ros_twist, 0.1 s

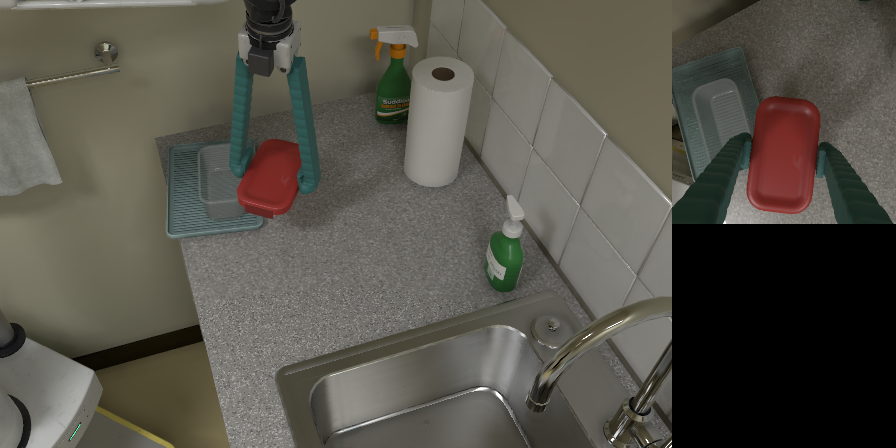R 481 519 132, -10 9 -99, 98 19 -8, 96. Camera 980 -234 955, -31 61 -73, 90 45 0

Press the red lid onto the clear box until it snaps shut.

twist: {linear: {x: -0.185, y: 0.026, z: 0.007}, angular: {x: 0.03, y: 0.08, z: 0.71}}
gripper: {position: 0.084}
